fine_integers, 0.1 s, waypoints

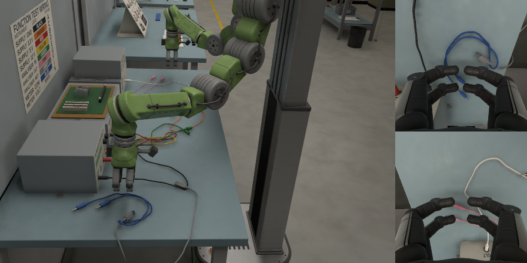R 349 -470 86, 1 0 -100, 0 100 0, 20, tips 18 -18 131, 18 18 130, -18 18 130, -18 -19 131. L 482 515 72, 5 0 -100, 0 100 0, 8, tips 18 12 130, 18 -12 131, -18 -12 131, -18 11 131. Base. Camera 354 1445 781, -7 -87 -49, -100 5 5
34908,-46954,8609,-50,31351,-11,2021,1834,-1774,13067,1842,1846,13038,-1842,1829,13032,-1842,-1853,13054,48214,51484,7210,-29,30942,-72,754,1846,1182,13045,1842,-1173,13064,-1842,-1185,13065,-1842,1133,13054,0,0,0

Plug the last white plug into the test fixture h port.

29901,-50820,8577,238,31859,5,2173,1834,-1767,13067,1842,1778,13064,-1842,1828,13067,-1842,-1805,13071,52365,51076,4520,-213,31422,7,767,1846,1252,13046,1842,-1213,13084,-1842,-1156,13066,-1842,1168,13073,-20,1,-7
